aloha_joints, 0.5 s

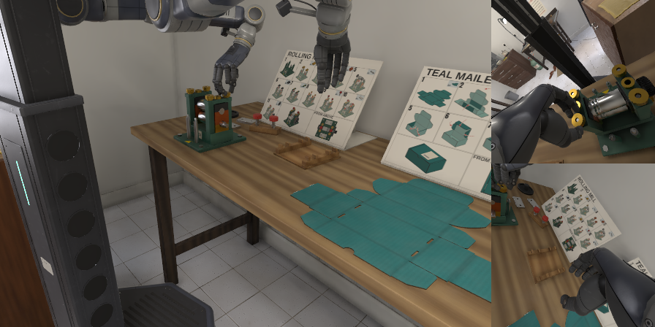R joints 106 100 -90 115 109 -50 -16, 375 -374 247, 0 0 -100, 94 35 0, 44, tips 15 17 124, 22 76 126, 4 76 126, -13 76 121, -27 78 109. L joints -6 87 -95 46 119 -110 -130, 441 -24 177, 0 0 -100, 100 -8 0, 23, tips 14 -27 124, 24 -67 125, 6 -63 125, -10 -42 60, -21 -40 55. Torso joints 585. Base. Camera -405 -717 411, 74 54 -41, 59 -81 0
[-0.100, 1.526, -1.655, 0.797, 2.084, -1.913, -2.262, 0.24, 0.014, -0.027, 0.124, 0.024, -0.067, 0.125, 0.006, -0.063, 0.125, -0.010, -0.042, 0.060, -0.021, -0.040, 0.055, 1.856, 1.753, -1.563, 2.003, 1.905, -0.871, -0.281, 0.45, 0.015, 0.017, 0.124, 0.022, 0.076, 0.126, 0.004, 0.076, 0.126, -0.013, 0.076, 0.121, -0.027, 0.078, 0.109, 0.585, 0.000, 0.000, 0.000]

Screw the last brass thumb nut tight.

[-0.101, 1.526, -1.655, 0.797, 2.084, -1.914, -2.261, 0.34, 0.015, -0.023, 0.124, 0.024, -0.070, 0.125, 0.006, -0.071, 0.125, -0.010, -0.042, 0.064, -0.021, -0.039, 0.059, 1.857, 1.753, -1.563, 2.004, 1.906, -0.871, -0.282, 0.45, 0.015, 0.017, 0.124, 0.021, 0.077, 0.126, 0.004, 0.076, 0.126, -0.013, 0.076, 0.121, -0.027, 0.078, 0.109, 0.585, 0.000, 0.000, 0.000]
